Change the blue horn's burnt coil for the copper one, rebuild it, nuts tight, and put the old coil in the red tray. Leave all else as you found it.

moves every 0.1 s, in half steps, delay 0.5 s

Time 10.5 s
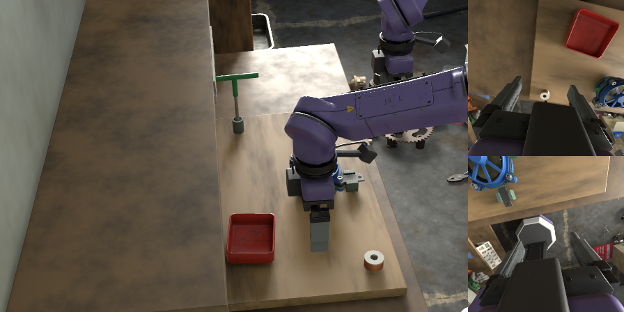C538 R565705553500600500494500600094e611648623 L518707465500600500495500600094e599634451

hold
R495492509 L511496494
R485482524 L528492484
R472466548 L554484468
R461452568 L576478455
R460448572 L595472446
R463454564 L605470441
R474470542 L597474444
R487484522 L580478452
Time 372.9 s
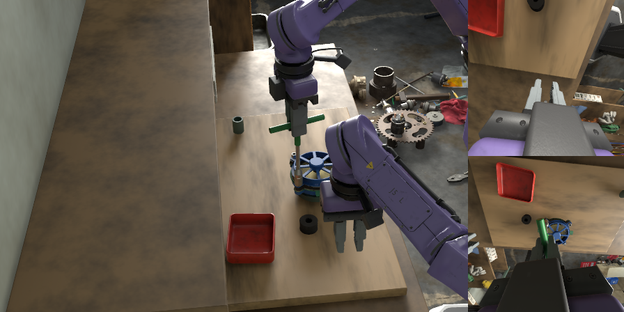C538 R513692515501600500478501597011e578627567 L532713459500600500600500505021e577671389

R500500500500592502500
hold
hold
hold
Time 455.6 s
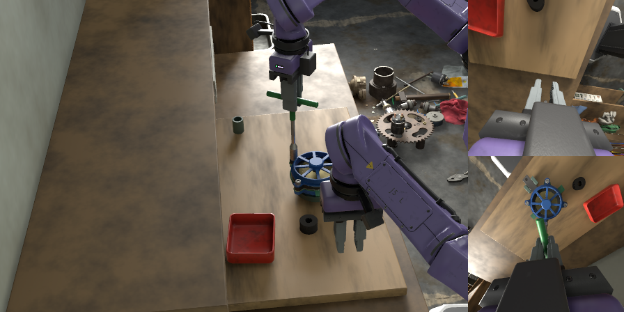C538 R512692536500600500443500418011e565648601 L532713459500600500600500505021e577671389

R500500500500638498500
R500500500500638500500
R502500500500638500500e533460459
R500500500502636500500
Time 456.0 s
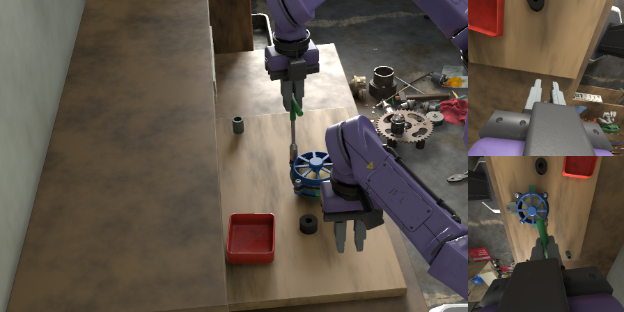C538 R512692536500600500401500488011e570640597 L532713459500600500600500505021e577671389

R500500500502636500500
R500500500500638500500e530468447
R500500500500638500500
R500500500500638500500
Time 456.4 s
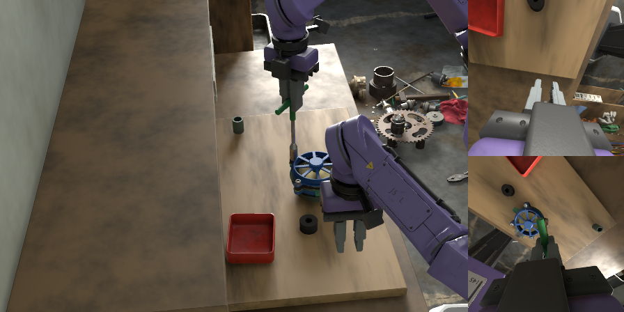C538 R512692536500600500425500566011e576632591 L532713459500600500600500505021e577671389

R500500500500638500500
R500500500502638500500e530480437
R500500500502638500500
R500498500500612500500
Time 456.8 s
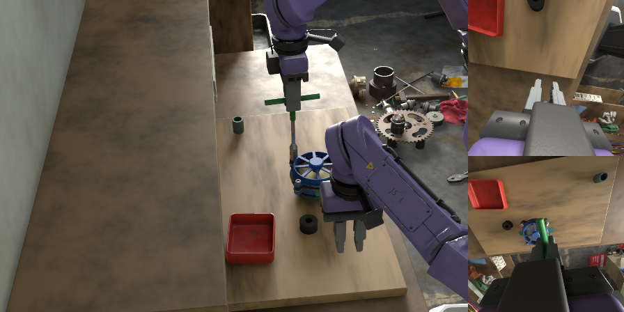C538 R512692536500600500487500599011e582626582 L532713459500600500600500505021e577671389

R500498500500568500500
hold
hold
hold
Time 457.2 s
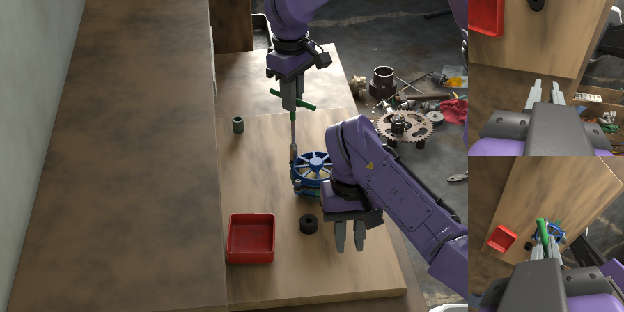C538 R512692536500600499573500568011e587622572 L532713459500600500600500505021e577671389

hold
hold
hold
R502498500
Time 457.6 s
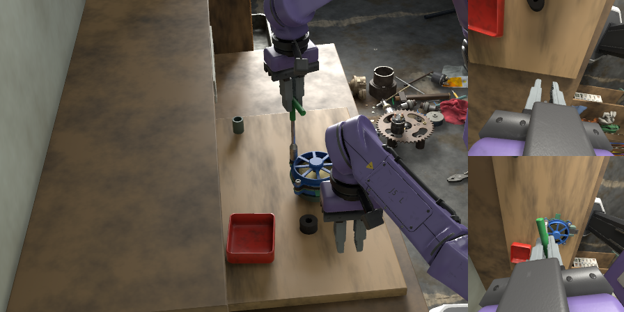C538 R512692536500600500594500534011e590621565 L532713459500600500600500505021e577671389

hold
hold
hold
R500498500500500500513
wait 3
R500496500
R500472500
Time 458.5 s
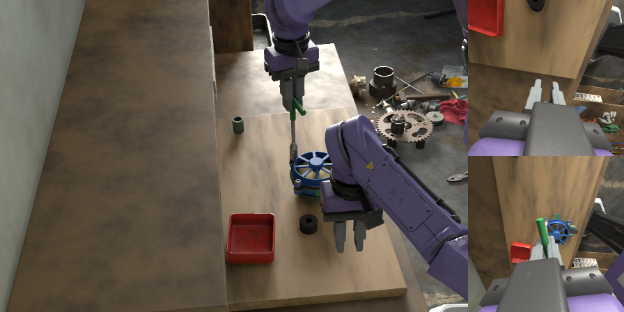C538 R513692536500600500594500534011e590621565 L532713459500600500600500505021e577671389

R500446500500492500500
R502448502500454500500
R502470502500408500500
R500494502500376500500e475512560
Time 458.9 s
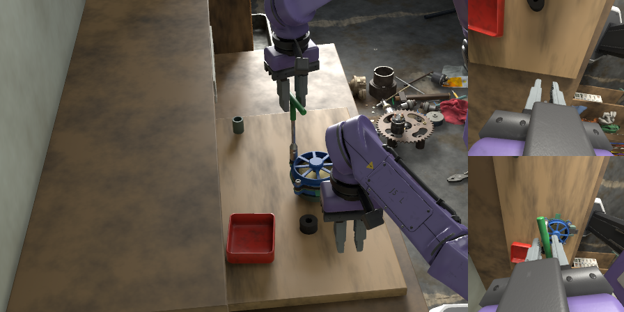C538 R513691536500600500594500534024e590621565 L532713459500600500600500505021e577671389

R498502500500364500500
R498502500500362500500
R500500500500362500500e467524560
R502498500500362500500
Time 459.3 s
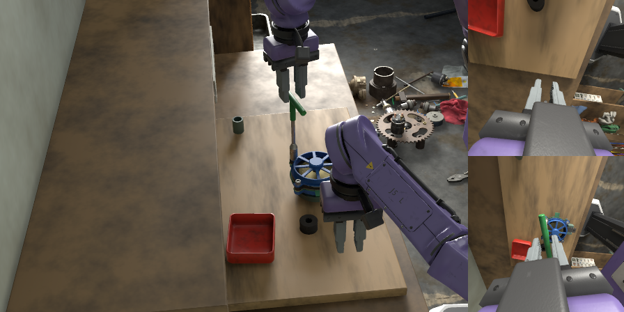C538 R513685536500600500591500541024e591620566 L532713459500600500600500505021e577671389

R502498500500362500500
R500500500500362500500e465534550
R500500500500362500500
R500500500500364500500
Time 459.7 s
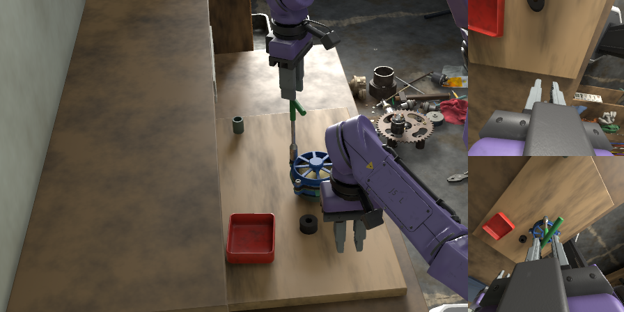C538 R512684536500600500536500593024e586623576 L532713459500600500600500505021e577671389

R500500502500364500500e465540540
R500500502500362500500
R500500500500362500500
R500502500500362500500e465546527
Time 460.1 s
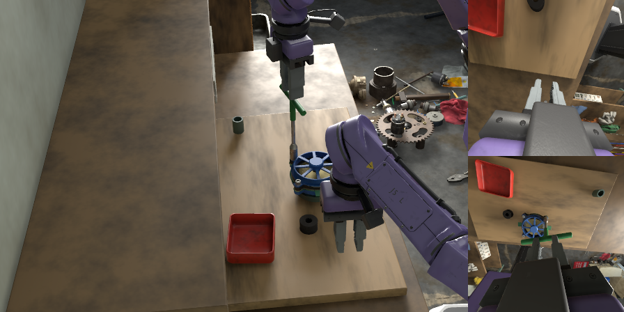C538 R513684536500600500455500589024e580627586 L532713459500600500600500505021e577671389

R500500500500362500500
R500500500500362500500
R500500500500362500500e469548518
R500500500500362500500
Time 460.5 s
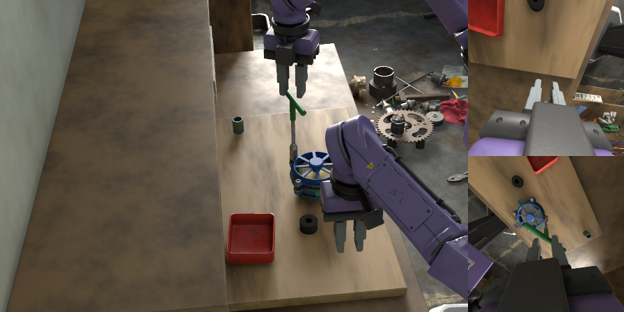C538 R513684536500600500404500526024e574634593 L532713459500600500600500505021e577671389

R500500500500362500500
R500500500500364500500e471550510
R502502500500364500500
R502502500498362500500
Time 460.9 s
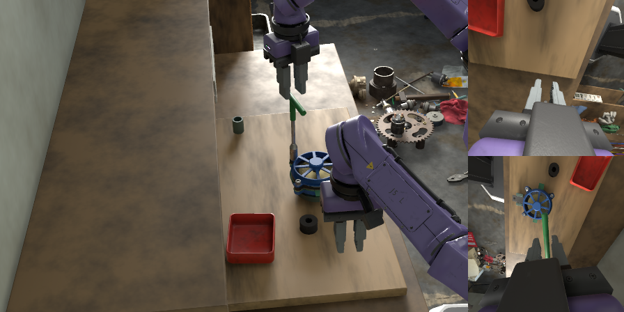C538 R513684536500600500416500446024e568642597 L532713459500600500600500505021e577671389

R500500500500362500500e474550501
R500500500500362500500
R500500500500362500500e485528497
R500502500500362500500
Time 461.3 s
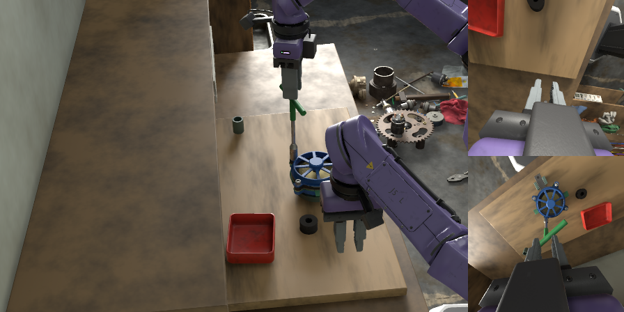C538 R513684536500600501484500401024e563650600 L532713459500600500600500505021e577671389

R500500500500362500500
R502500500500362500500
R500504500500370500500
R500530500500410500500
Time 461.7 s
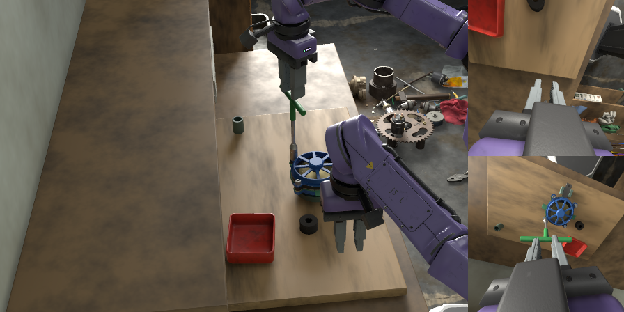C538 R513684536499600500563500422024e558659600 L532713459500600500600500505021e577671389

R500552500500454500500
R500550500
hold
hold
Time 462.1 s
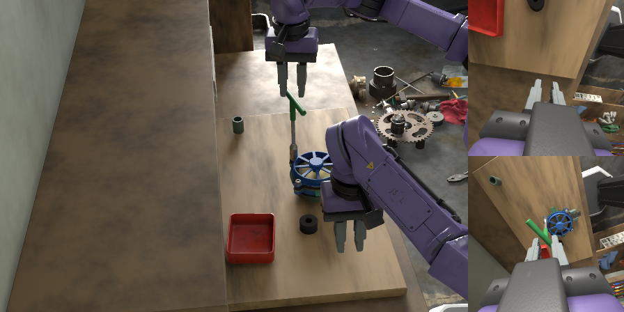C538 R513684536500600500599500484024e556664599 L532713459500600500600500505021e577671389

hold
R502500500500500500476
hold
hold
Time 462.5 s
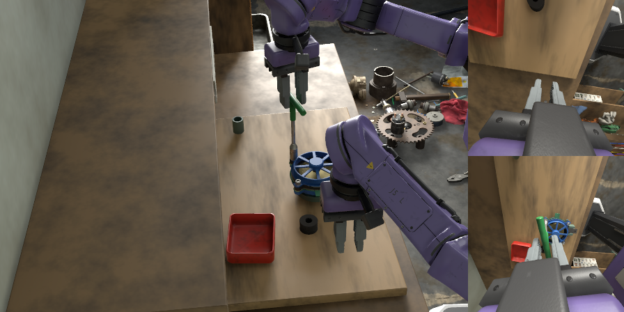C538 R513691536500600500594500534024e554673600 L532713459500600500600500505021e577671389

hold
R500500500500508500500
R500502500500544500500
R500502500500586500500
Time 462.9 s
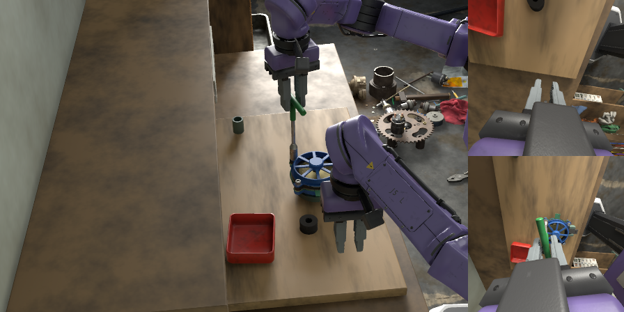C538 R513691536500600500594500534011e553674600 L532713459500600500600500505021e577671389

R500500500500616498500e514464509
R500500500502628498500
R500502500502630498500
R500500500502630498500e519452504
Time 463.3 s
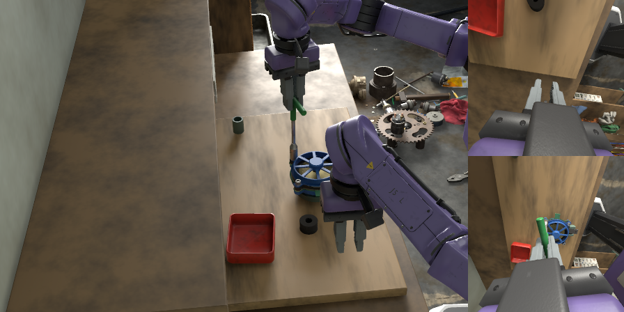C538 R513691536500600499595501532011e554674600 L532713459500600500600500505021e577671389

R502500502502628500500
R500500502502628498500
R500500500502628498500e522454500
R500500500502630498500
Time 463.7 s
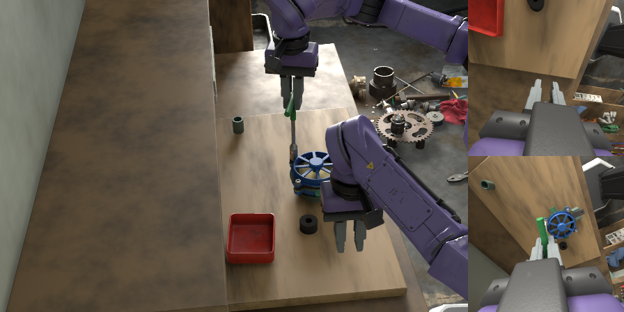C538 R512691536500600499594500466011e556668601 L532713459500600500600500505021e577671389

R502500500502630500500
R502500502500622500500e521458494
R502500502500586500500
hold
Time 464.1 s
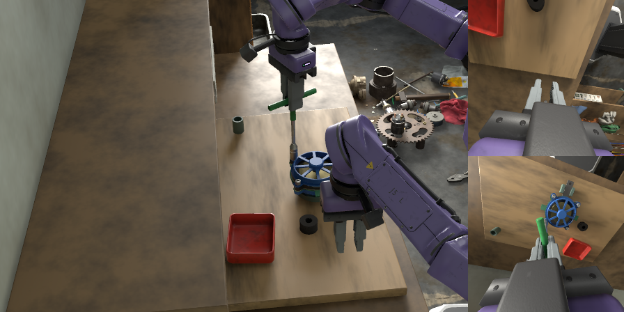C538 R512691536499600499542500409011e559660602 L532713459500600500600500505021e577671389

hold
hold
hold
hold
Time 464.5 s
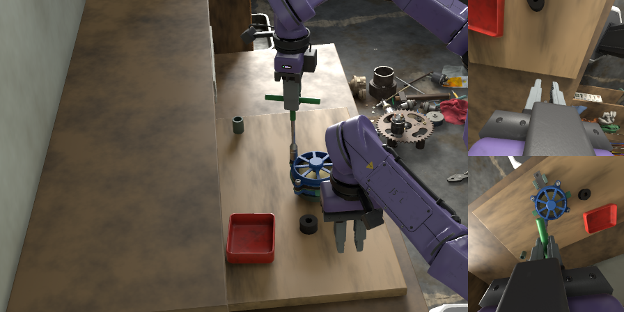C538 R512691536499600500468500405011e563652602 L532713459500600500600500505021e577671389

R500500500500524498500
R500500500500546498500
R502500500502564498500
R502500500500566498500
R502500500500568498500e513478491
R502500500500566498500
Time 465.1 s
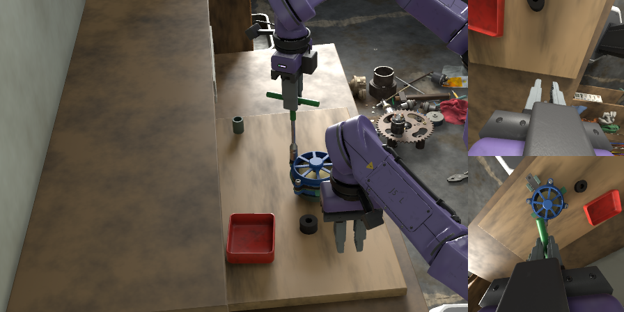C538 R512691536499600500458499409011e564650601 L532713459500600500600500505021e577671389

R502500500500546498500
R500500500500526498500
hold
hold
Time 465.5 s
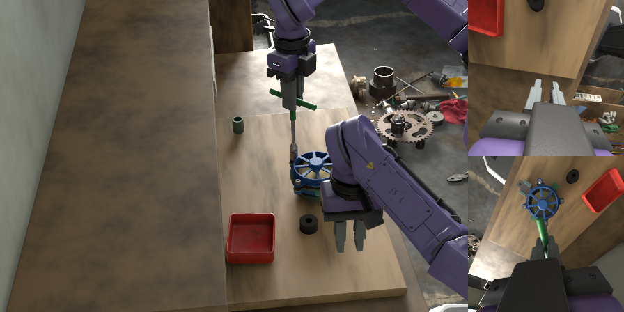C538 R512691536499600500433500426011e566646600 L532713459500600500600500505021e577671389

hold
hold
hold
R502502500
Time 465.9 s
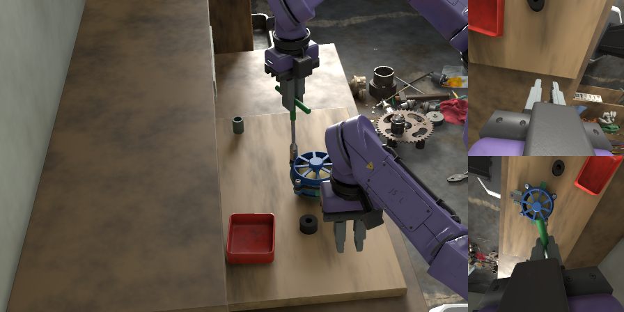C538 R512691536499600501414500448011e568644599 L532713459500600500600500505021e577671389

hold
hold
R500502500500518498500
R500502500500530498500
R500502500500530498500
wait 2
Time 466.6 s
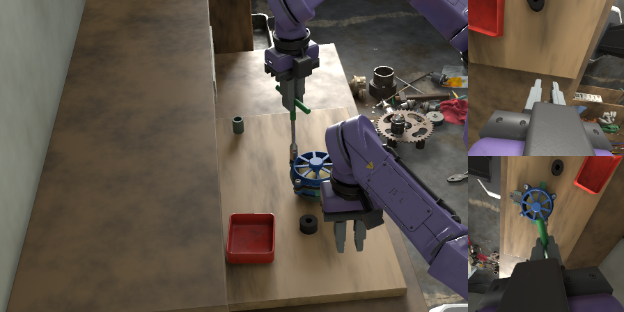C538 R513691536499600501414500449011e568644599 L532713459500600500600500505021e577671389

hold
R500502500500480500500
R500502500500458500500e488520511
R500502500500456500500
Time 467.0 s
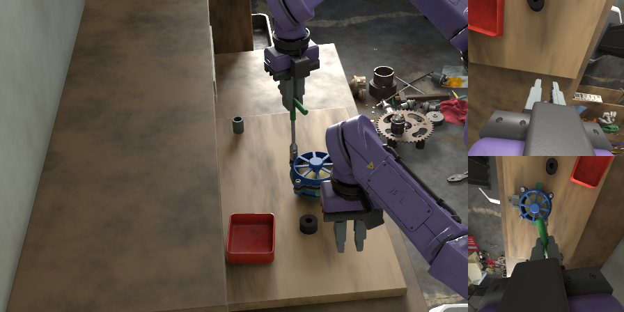C538 R512691536500600501408500460011e569642598 L532713459500600500600500505021e577671389

hold
R500494500
R502484500
R500476500
R500474500
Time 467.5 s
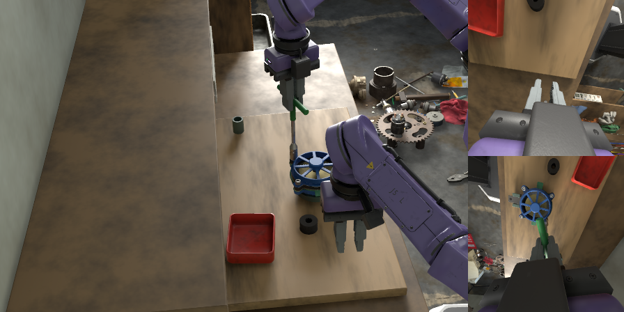C538 R513691536499600501412500452011e568643599 L532713459500600500600500505021e577671389

R500480500
hold
hold
hold
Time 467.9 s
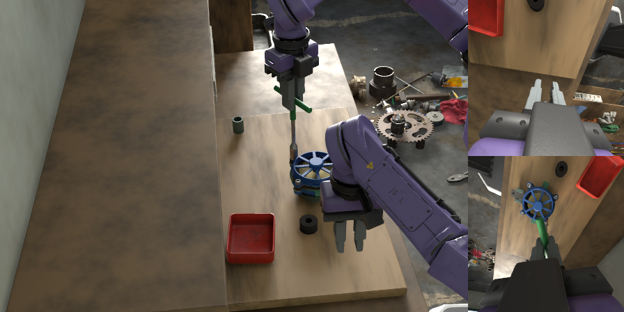C538 R512691536500600501418500443011e567644599 L532713459500600500600500505021e577671389

R502486500 L494506520500500500528
R502476500500506500500 L484512542
R500476500500534500500 L472522573
R498488502500568500500 L463528593498502500500e426498570
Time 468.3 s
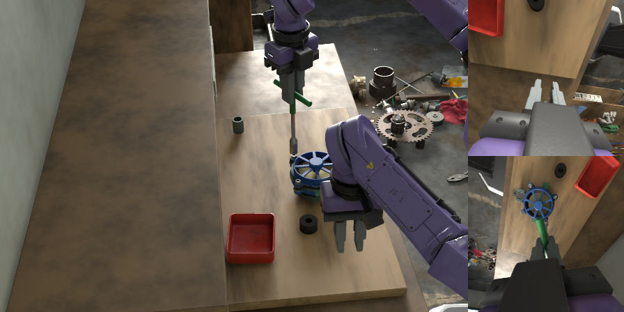C538 R512687536500600501418500443011e568643598 L532713459500600500600500505021e577671389

R500496502500592500500 L459536610e419502585
R500498502500600500500 L458538616e421510593
R500498500500602500500 L456536617
R498498502500598500500e521472482 L459536610
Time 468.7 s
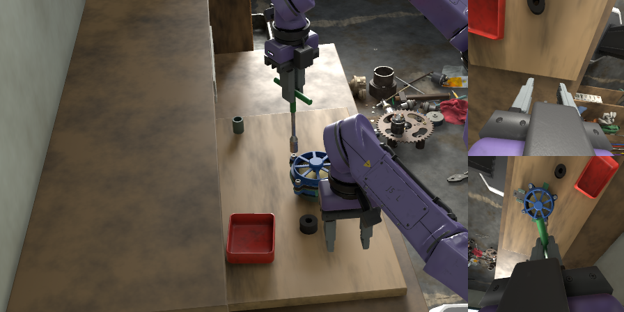C538 R513685536500600501418500443011e568642598 L531714462500600500600500505049e575671391

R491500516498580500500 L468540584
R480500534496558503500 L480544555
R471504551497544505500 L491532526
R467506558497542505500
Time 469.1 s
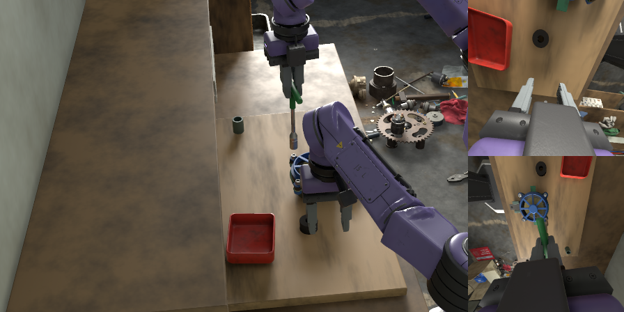C538 R512684536500600501402500479011e572637595 L525718476500600499600500504049e562671405

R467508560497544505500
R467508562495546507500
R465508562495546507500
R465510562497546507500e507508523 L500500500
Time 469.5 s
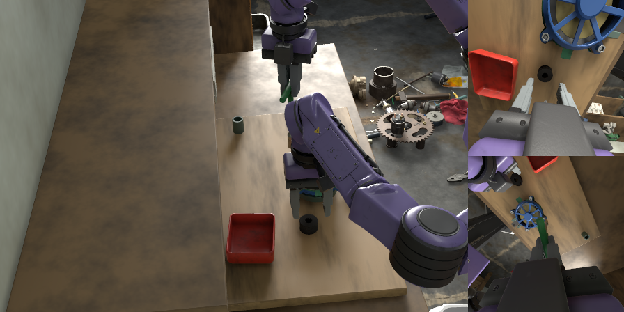C538 R512684538500600500406500533011e575633593 L518725494500600498600500504049e553673419

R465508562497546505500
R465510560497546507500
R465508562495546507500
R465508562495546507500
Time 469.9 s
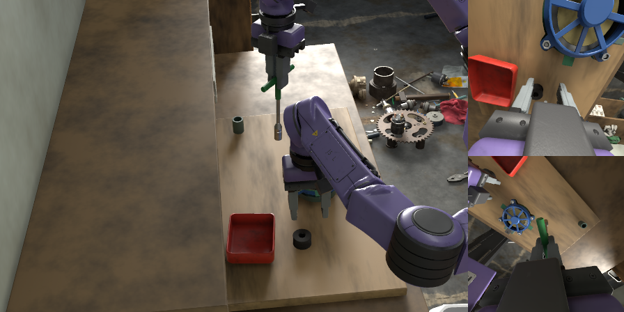C538 R505686549496600498420499560011e577634597 L518728496500600499600500504049e552674420

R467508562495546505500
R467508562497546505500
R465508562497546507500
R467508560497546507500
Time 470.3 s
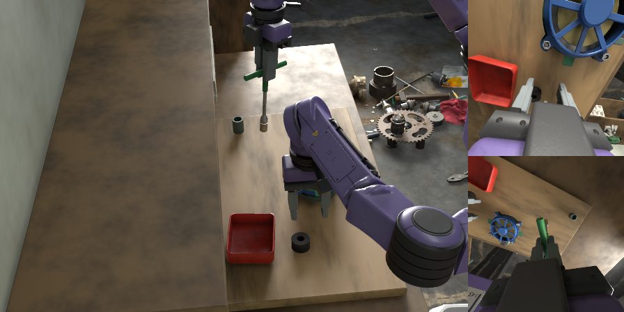C538 R499688560492600497440498580011e578635600 L517728496500600499600500504049e552674420

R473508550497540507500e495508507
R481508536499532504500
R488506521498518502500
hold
